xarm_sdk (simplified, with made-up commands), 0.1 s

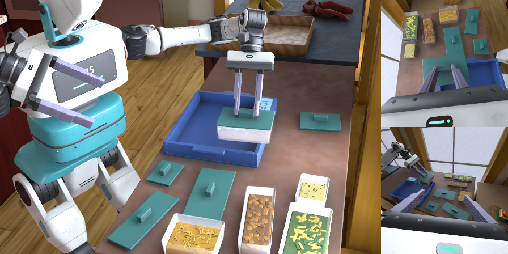R 373 -126 328, 55 65 -53, 66 -72 -21, 128. L 488 282 157, 28 -46 -84, -87 -50 -1, 43. Base. Camera 1224 -616 839, -62 58 -53, 71 71 -6
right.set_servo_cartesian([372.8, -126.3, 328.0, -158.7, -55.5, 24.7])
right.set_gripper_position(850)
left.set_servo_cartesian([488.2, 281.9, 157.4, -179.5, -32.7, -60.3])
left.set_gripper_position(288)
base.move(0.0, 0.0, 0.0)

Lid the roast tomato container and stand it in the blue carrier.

right.set_servo_cartesian([372.6, -126.4, 327.8, -158.8, -55.6, 24.7])
left.set_servo_cartesian([435.2, 263.0, 158.0, -180.1, -33.0, -61.2])
left.set_gripper_position(222)
base.move(-0.1, 0.0, 0.0)
